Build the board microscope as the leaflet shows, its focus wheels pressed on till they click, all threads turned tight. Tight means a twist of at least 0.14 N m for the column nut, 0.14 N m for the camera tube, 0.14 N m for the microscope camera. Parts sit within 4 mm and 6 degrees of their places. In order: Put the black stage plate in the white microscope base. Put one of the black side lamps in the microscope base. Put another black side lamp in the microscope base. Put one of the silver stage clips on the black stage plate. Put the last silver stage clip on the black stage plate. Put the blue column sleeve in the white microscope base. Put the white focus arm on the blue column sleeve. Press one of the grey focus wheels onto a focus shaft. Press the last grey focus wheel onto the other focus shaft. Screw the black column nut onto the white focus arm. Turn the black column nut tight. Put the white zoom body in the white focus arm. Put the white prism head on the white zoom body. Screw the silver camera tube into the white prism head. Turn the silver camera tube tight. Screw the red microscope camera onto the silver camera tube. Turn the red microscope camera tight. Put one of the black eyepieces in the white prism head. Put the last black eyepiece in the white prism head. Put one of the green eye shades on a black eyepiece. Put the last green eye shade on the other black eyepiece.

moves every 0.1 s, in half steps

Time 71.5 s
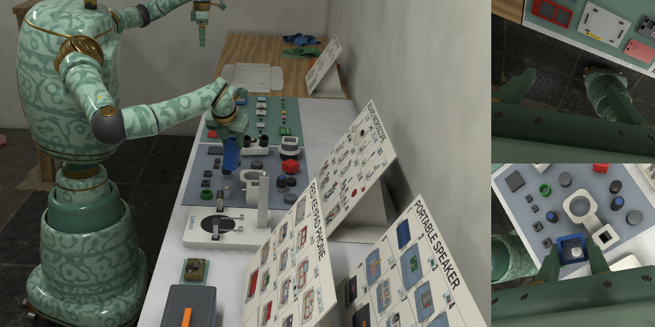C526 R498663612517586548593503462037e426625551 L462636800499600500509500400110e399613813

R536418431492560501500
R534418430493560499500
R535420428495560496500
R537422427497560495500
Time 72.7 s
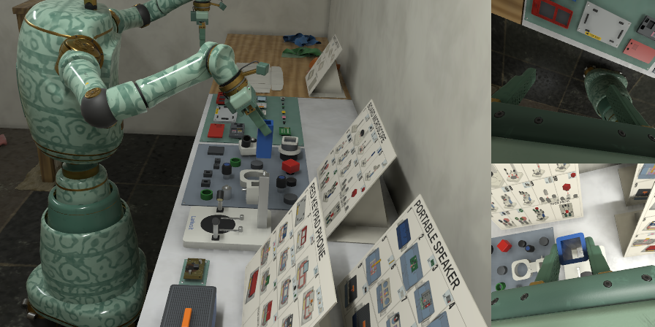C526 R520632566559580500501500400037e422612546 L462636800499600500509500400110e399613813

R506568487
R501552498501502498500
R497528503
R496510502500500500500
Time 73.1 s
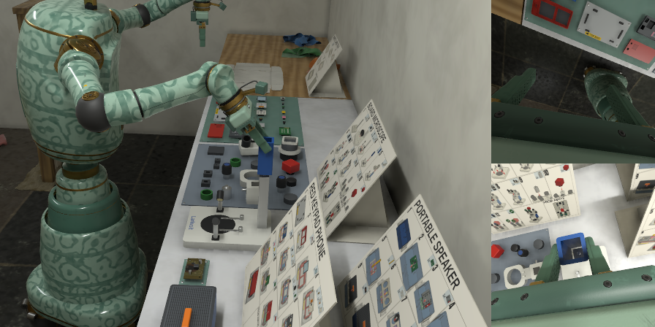C526 R521643565561579498496501400037e419614545 L462636800499600500509500400110e399613813

hold
hold
R500502500
R500504500
R498506499
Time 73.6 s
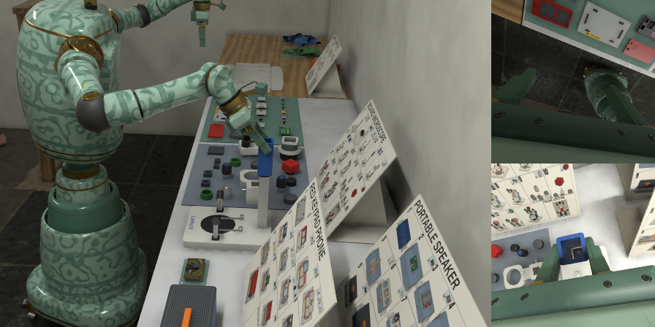C526 R521644565561579498496501400037e419614545 L462636800499600500509500400110e399613813

R498508499
R498508499
R499506502
R499506502
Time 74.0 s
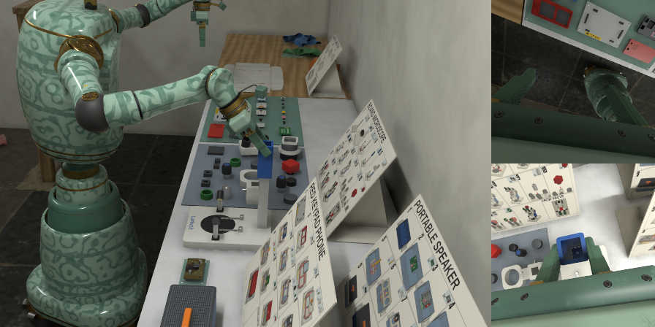C526 R521645564561579498496500400037e419615545 L462636800499600500509500400110e399613813

hold
R498502499
hold
hold
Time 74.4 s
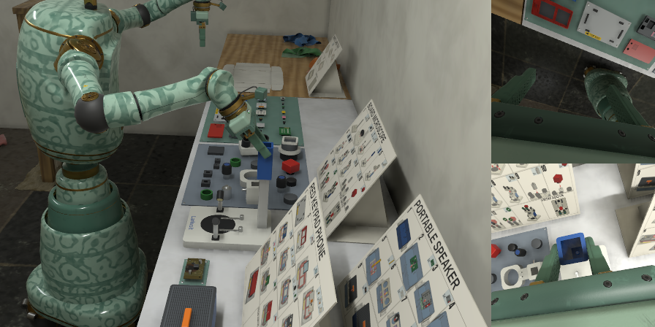C526 R521646564561579498496500400037e419615545 L462636800499600500509500400110e399613813

hold
R499514502
R499530502
R500544500
R500552500
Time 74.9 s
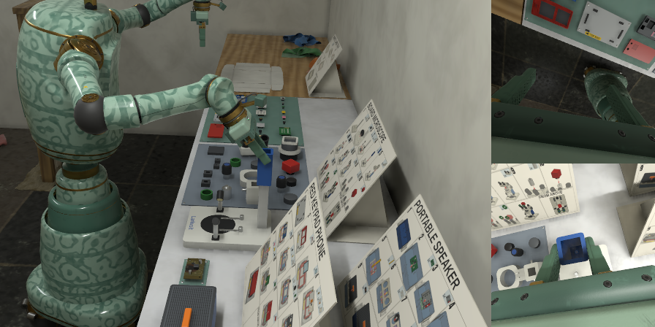C526 R521652565561579498496500400037e418616545 L462636800499600500509500400110e399613813

R499558502
R497560500
R498560499
R500558500
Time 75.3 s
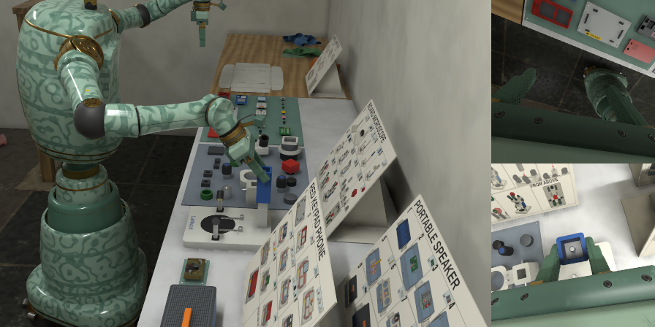C526 R521664565561579498496500400037e418619545 L462636800499600500509500400110e399613813

R499556502
R497558500
R498560499
R500556500
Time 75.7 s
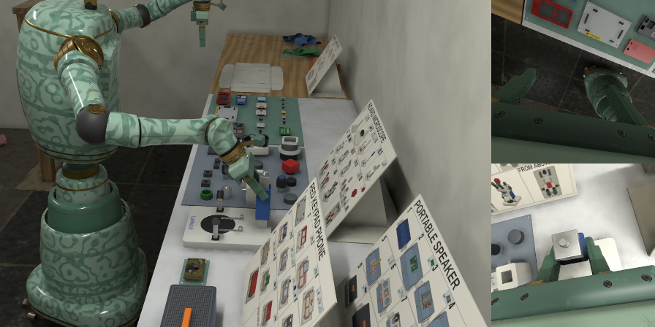C526 R521679564561579498496501400037e418623547 L462636800499600500509500400110e399613813

R499538502
R497522500
R498510499
R500504500
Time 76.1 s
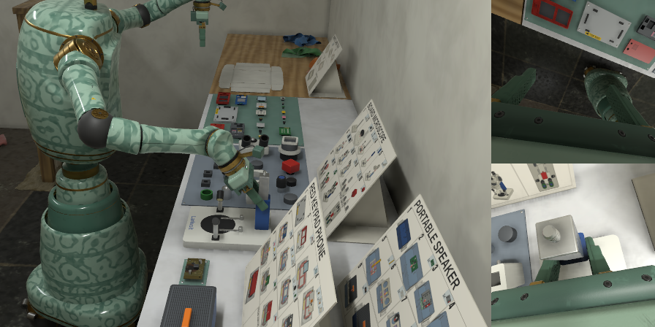C526 R521685564561579498496500400037e419626547 L462636800499600500509500400110e399613813

hold
hold
R500502500500500500512
hold
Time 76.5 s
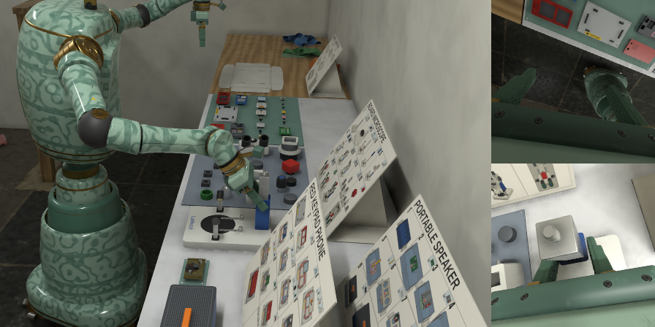C526 R521685564561579498496500400050e419626548 L462636800499600500509500400110e399613813

hold
hold
R493492502
R484482500
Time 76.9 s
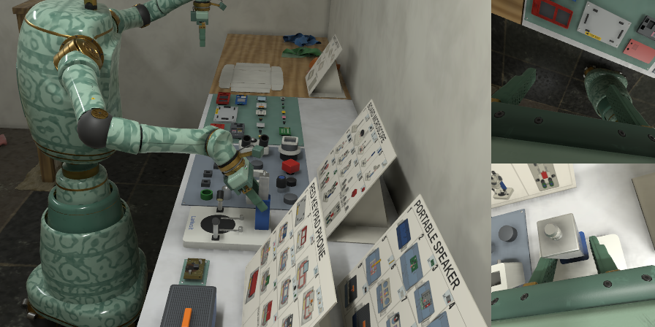C526 R520684565561579498496500400049e419626547 L462636800499600500509500400110e399613813

R472464500499498502500
R456444503495492503500
R447434508487480510500
R445436517476462519500
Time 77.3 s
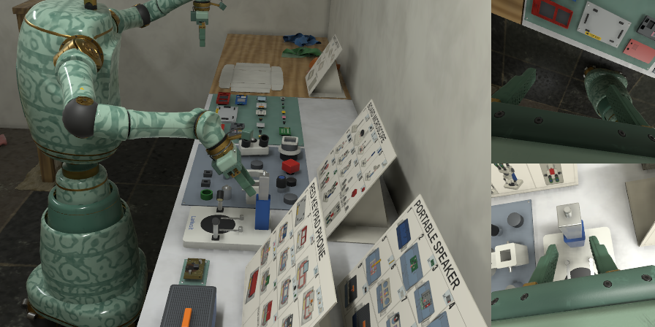C526 R511672566557582498507493400049e412617543 L462636800499600500509500400110e399613813

R453450532470452524504
R466470548470448527500
R484490561473446527507
R500510572473440527500
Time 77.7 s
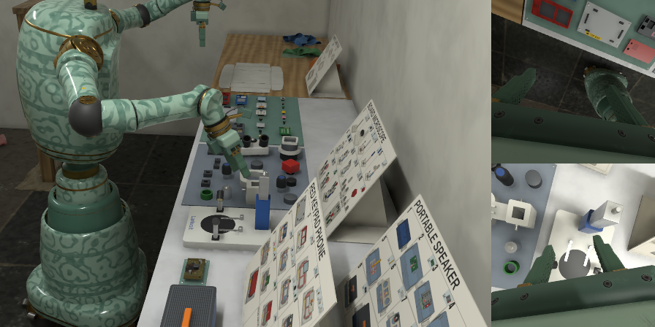C526 R505667575544590499542479412060e415617544 L462636800499600500509500400110e399613813

R511526578473434530506e581542543
R517536578476430532500
R522538575480428530503
R523544573486428530500
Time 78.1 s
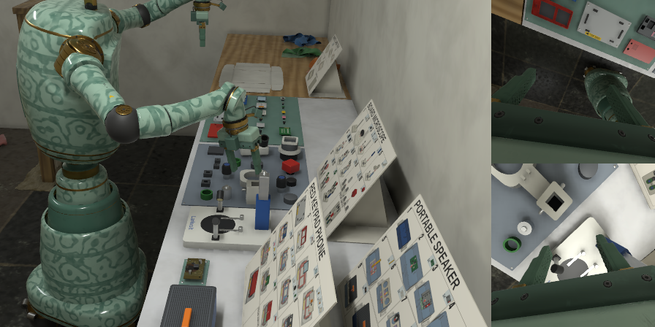C526 R509675593520598500588482455069e433626555 L462636800499600500509500400110e399613813

R524546569489428530500
R524546566493432528500
R522542559496446520500
R521536548498468512500
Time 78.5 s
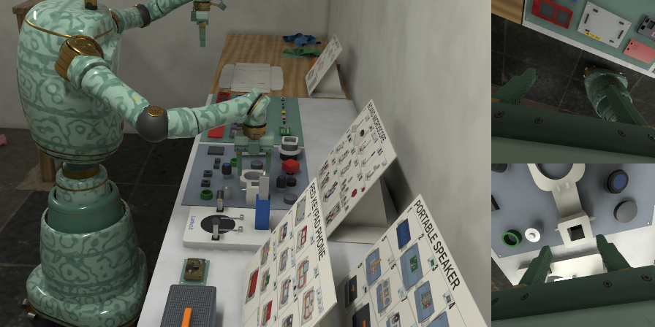C526 R514685607500600501600500499069e448632572 L462636800499600500509500400110e399613813

R514526530499486504500
R507512511500496500500
hold
hold
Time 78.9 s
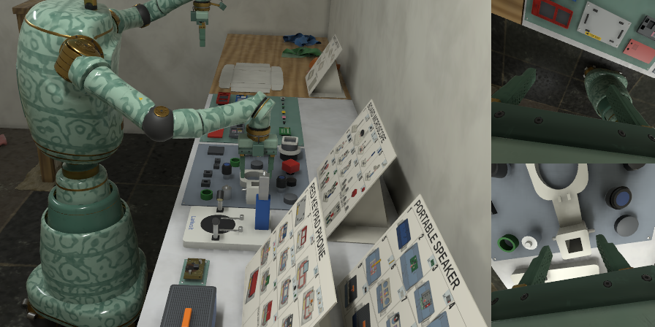C526 R515688610499600500600501503069e451633577 L462636800499600500509500400110e399613813

hold
R499506502
R499516502
R500526500
